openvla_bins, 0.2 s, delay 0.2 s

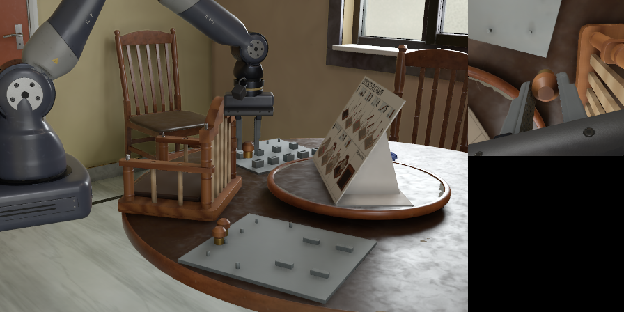R 33 -27 1383, 0 96 27, -100 0 -2, 27. Base. Camera 535, 1 -96 -27

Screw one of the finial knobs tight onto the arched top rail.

105 104 122 128 128 128 0 128 128 128
